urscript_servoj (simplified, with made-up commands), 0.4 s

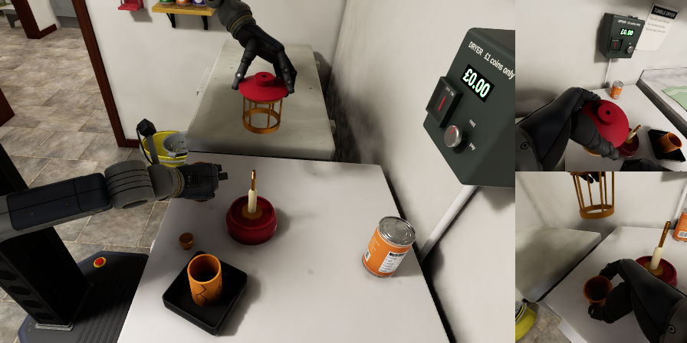R joints 67 12 -93 93 47 -46 14, 426 44 65, -17 69 -71, 97 25 0, 50, tips 15 13 124, 24 77 125, 6 79 125, -9 40 57, -21 40 52. L joints 56 89 -101 94 104 -25 40, 561 115 268, -3 -70 -71, -100 4 1, 96, tips 14 10 123, 20 -106 124, 4 -95 126, -12 -93 122, -27 -93 108. Torso joints 693. Base. Camera 565 -485 556, -1 75 -66, 100 5 5
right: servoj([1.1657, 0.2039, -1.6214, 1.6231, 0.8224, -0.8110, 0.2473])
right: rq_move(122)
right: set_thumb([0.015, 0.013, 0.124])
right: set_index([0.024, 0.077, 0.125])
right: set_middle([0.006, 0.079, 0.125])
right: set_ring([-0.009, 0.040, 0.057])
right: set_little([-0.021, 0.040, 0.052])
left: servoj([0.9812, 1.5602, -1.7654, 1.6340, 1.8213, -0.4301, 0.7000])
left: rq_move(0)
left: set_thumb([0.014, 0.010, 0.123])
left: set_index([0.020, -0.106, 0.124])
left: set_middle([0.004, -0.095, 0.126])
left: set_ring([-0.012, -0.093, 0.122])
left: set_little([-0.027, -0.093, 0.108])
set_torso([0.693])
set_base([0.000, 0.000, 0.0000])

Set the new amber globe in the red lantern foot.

right: servoj([1.1478, 0.2103, -1.5997, 1.6465, 0.8140, -0.8320, 0.2702])
right: rq_move(161)
right: set_thumb([0.016, 0.031, 0.122])
right: set_index([0.023, 0.069, 0.124])
right: set_middle([0.006, 0.069, 0.123])
right: set_ring([-0.010, 0.041, 0.056])
right: set_little([-0.021, 0.041, 0.051])
left: servoj([0.9828, 1.5620, -1.7640, 1.6358, 1.8225, -0.4308, 0.7004])
left: rq_move(41)
left: set_thumb([0.016, -0.012, 0.127])
left: set_index([0.019, -0.092, 0.127])
left: set_middle([0.005, -0.086, 0.126])
left: set_little([-0.028, -0.095, 0.107])
set_base([0.000, 0.000, 0.0001])
